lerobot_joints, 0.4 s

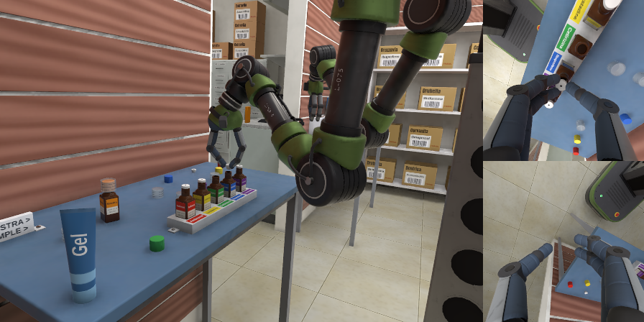R joints 17 20 124 -17 -111 -163, 501 -375 998, -5 5 -100, -70 71 7, 33, tips 0 -25 146, 12 24 146, -12 24 146. L joints -15 0 131 -28 -105 -143, 433 172 902, -6 -4 -100, 81 58 -8, 7, tips 0 12 145, 12 -13 146, -12 -12 146. Torso joints 568. Base. Camera -155 765 1091, 66 -72 -22, -73 -68 4
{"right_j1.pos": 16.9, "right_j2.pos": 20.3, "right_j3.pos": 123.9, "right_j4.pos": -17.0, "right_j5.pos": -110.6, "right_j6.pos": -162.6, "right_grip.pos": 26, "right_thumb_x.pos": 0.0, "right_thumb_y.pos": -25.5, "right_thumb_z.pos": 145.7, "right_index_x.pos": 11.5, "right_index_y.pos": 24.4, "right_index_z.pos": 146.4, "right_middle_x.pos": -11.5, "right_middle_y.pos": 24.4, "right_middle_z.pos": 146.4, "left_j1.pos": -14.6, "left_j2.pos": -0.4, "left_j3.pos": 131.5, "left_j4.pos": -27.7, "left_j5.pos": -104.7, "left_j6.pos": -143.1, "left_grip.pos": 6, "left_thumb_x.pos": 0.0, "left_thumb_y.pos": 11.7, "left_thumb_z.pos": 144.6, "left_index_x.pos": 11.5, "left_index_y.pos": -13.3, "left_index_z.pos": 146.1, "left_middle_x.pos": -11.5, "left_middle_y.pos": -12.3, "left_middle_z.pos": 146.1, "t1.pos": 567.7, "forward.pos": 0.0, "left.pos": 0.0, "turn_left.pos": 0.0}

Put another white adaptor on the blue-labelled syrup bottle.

{"right_j1.pos": 16.9, "right_j2.pos": 20.3, "right_j3.pos": 123.9, "right_j4.pos": -17.0, "right_j5.pos": -110.6, "right_j6.pos": -162.6, "right_grip.pos": 26, "right_thumb_x.pos": 0.0, "right_thumb_y.pos": -25.8, "right_thumb_z.pos": 145.8, "right_index_x.pos": 11.5, "right_index_y.pos": 24.7, "right_index_z.pos": 146.5, "right_middle_x.pos": -11.5, "right_middle_y.pos": 24.7, "right_middle_z.pos": 146.5, "left_j1.pos": -14.6, "left_j2.pos": -1.1, "left_j3.pos": 130.6, "left_j4.pos": -27.6, "left_j5.pos": -103.1, "left_j6.pos": -142.3, "left_grip.pos": 0, "left_thumb_x.pos": 0.0, "left_thumb_y.pos": 3.3, "left_thumb_z.pos": 141.0, "left_index_x.pos": 11.5, "left_index_y.pos": -6.4, "left_index_z.pos": 143.5, "left_middle_x.pos": -11.5, "left_middle_y.pos": -5.3, "left_middle_z.pos": 143.6, "t1.pos": 567.7, "forward.pos": -0.1, "left.pos": 0.0, "turn_left.pos": 0.0}
